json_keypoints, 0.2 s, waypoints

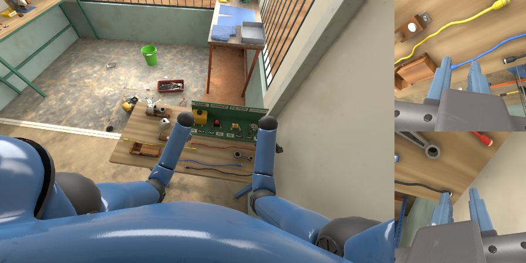R 478 -303 137, -11 -28 -95, 67 -73 14, 26. L 470 161 138, 0 22 -98, -65 -74 -16, 26. Base. Camera 98 10 888, 51 7 -85, 14 -99 0
{"right": {"points": [491.6, -269.9, 251.4, 462.7, -286.6, 133.8, 493.7, -320.4, 140.1]}, "left": {"points": [470.4, 135.5, 255.5, 454.8, 144.4, 134.6, 485.1, 178.5, 142.0]}, "base": [0.0, 0.0, 0.000]}

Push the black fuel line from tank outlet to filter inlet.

{"right": {"points": [476.3, -265.9, 237.7, 444.9, -291.7, 122.4, 480.5, -320.5, 128.4]}, "left": {"points": [455.6, 116.7, 241.3, 435.5, 134.4, 122.1, 470.3, 163.9, 129.5]}}
